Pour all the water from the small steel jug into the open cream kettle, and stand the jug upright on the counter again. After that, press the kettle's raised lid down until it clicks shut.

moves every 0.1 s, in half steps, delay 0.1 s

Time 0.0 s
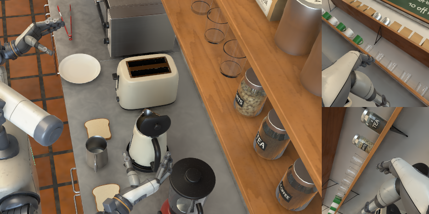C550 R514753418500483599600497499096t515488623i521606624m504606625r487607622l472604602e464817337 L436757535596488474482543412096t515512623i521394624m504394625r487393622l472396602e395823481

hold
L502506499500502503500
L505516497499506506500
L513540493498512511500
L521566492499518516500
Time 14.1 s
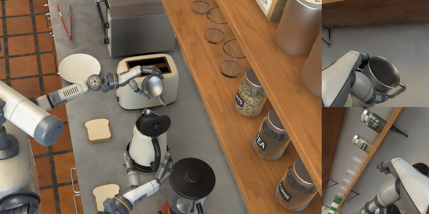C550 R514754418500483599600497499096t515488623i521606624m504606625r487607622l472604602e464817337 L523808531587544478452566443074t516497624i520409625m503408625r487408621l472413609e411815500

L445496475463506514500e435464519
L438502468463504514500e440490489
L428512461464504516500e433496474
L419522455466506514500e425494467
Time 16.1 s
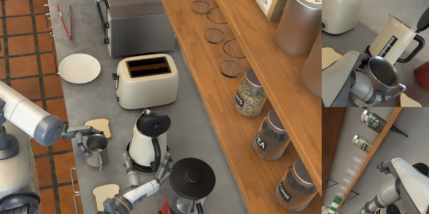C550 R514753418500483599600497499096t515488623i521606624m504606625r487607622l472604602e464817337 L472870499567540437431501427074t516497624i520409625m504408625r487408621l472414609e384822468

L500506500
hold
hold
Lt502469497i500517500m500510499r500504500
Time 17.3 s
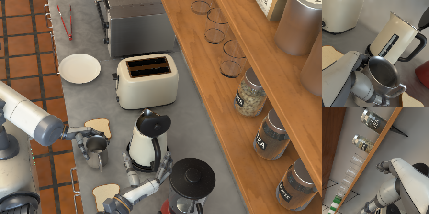C550 R514753418500483599600497499096t515488623i521606624m504606625r487607622l472604602e464817337 L472872499567540437432500427091t516506624i521401625m504400625r487401621l472403606e385823468

L490490510t499506499i500493499m500493500l500493496
L480476520i500495499r500494500
L471452528i500498500
L467432533502502499500e453466524
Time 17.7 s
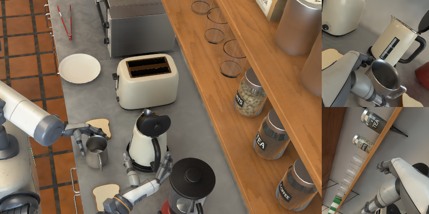C550 R514753418500483599600497499096t515488623i521606624m504606625r487607622l472604602e464817337 L469868502567540438432500427096t515512623i521395624m504394625r487394621l473398604e383821469

L476426525508504501500e454464521
L490426514518504502500e461468511
L512426503527506500500e468472510
L533426494533508501500
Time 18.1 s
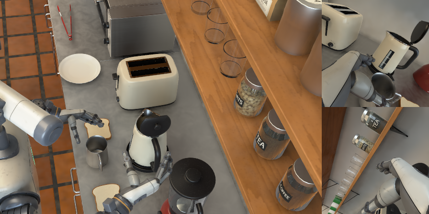C550 R514753418500483599600497499096t515488623i521606624m504606625r487607622l472604602e464817337 L465852507565547440430507429096t515512623i521394624m504394625r487393621l473398604e373814473

L551420486536508502500
L562416480536506502500
L570416474534506503500
L575420471530506501500e522480568
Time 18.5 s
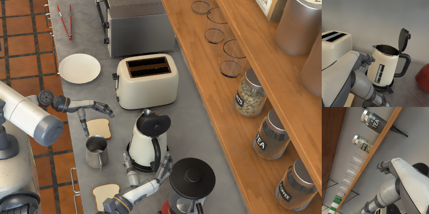C550 R514753418500483599600497499096t515488623i521606624m504606625r487607622l472604602e464817337 L476835504561563452426524437096t515512623i521394624m504394625r487393621l473398604e369807480

L580422467529508499500e550516546
L581424469530506501500
L581430469530504501500
L583432468530504501500
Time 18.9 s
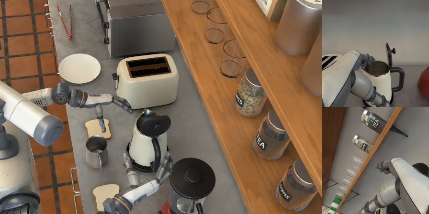C550 R514753418500483599600497499096t515488623i521606624m504606625r487607622l472604602e464817337 L493818497558573464422537449096t515512623i521394624m504394625r487393621l473398604e379809492

L583436465530504501500
L586440463532506500500
L588444462534506500500e631502529
L586454463537506500500e629496516
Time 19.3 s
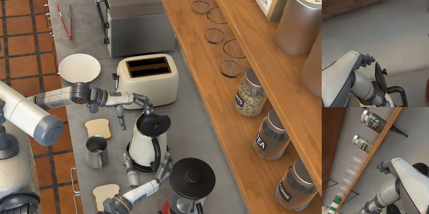C550 R514754418500483599600497499096t515488623i521606624m504606625r487607622l472604602e464817337 L512805489556580479420547462096t515512623i521394624m504394625r487393621l473398604e404813501

L576468465537508500500e610490503
L567482470537510500500
L554498479537508500500
L542510487536508502500
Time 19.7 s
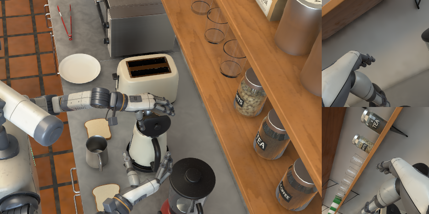C550 R514753418500483599600497499096t515488623i521606624m504606625r487607622l472604602e464817337 L528799483555583500418554482096t515512623i521394624m504394625r487393621l473398604e428811503

L528526502528508502500
L518538514522506499500
L506532523512502499500
L498520521
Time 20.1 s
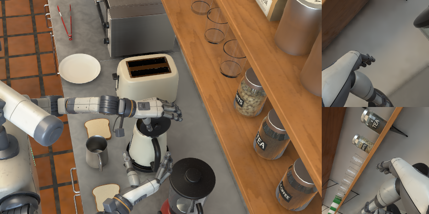C550 R514754418500483599600497499096t515488623i521606624m504606625r487607622l472604602e464817337 L533805485555582514417556496096t515512623i521394624m504394625r487393621l473398604e432810503

L497508512
hold
hold
L499500506
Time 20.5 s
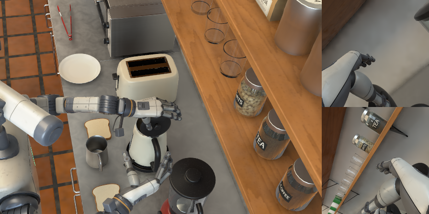C550 R514754418500483599600497499096t515488623i521606624m504606625r487607622l472604602e464817337 L533807487555582515417556497096t515512623i521394624m504394625r487393621l473398604e430810503

L498500514
L495500523
L492502530
L492504533
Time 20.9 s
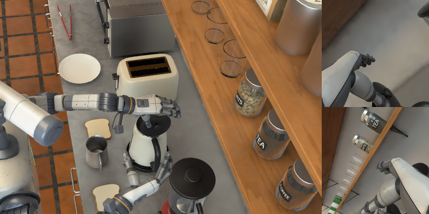C550 R514753418500483599600497499096t515488623i521606624m504606625r487607622l472604602e464817337 L532807492555582515417556496096t515512623i521394624m504394625r487393621l473398604e427809506

L491506539
L489514547
L488522553
L487534551
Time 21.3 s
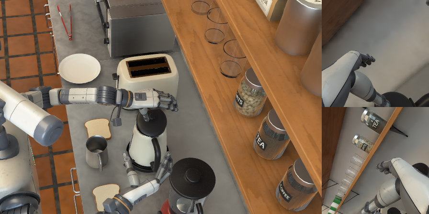C550 R514753418500483599600497499096t515488623i521606624m504606625r487607622l472604602e464817337 L530809500555582515417556496096t515512623i521394624m504394625r487393621l473398604e422807509

L489542547
L492546537
L493544527
L494538516
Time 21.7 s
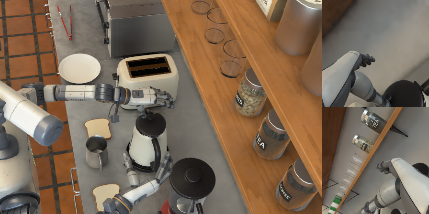C550 R514754418500483599600497499096t515488623i521606624m504606625r487607622l472604602e464817337 L527819510555582515417556496096t515512623i521394624m504394625r487393621l473398604e415805511

L499530508
L500528503
L500528503
L500532503
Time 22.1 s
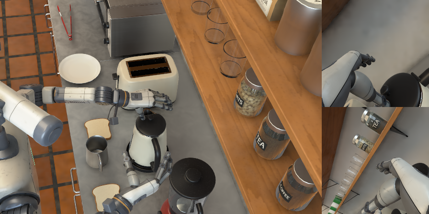C550 R514753418500483599600496499096t515488623i521606624m504606625r487607622l472604602e464817337 L527823511555582515418556496096t514512623i521394624m504394625r487393621l473398604e414806510

L501534504t501500500
L502536506
hold
Lt502502499
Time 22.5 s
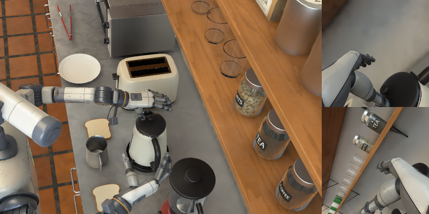C550 R513753417500483599600496499096t515488623i521606624m504606625r487607622l472604602e464817337 L527823511554583515417555496096t514510624i521394624m504394625r487393621l473398604e414805510

L503534505t502503499
Lt502504499
hold
L503530505
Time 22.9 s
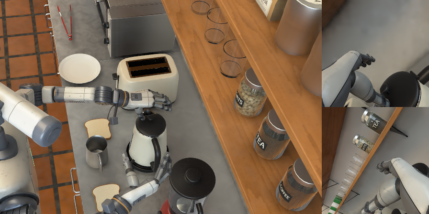C550 R513753417500483599600496499096t515488623i521606624m504606625r487607622l472604602e464817337 L527824511554583515416555496096t515510624i521394624m504394625r487393621l473398604e414805510

L502510503t502505498
L500482503t502506498
L494442499t501507497
L484408492t499501500
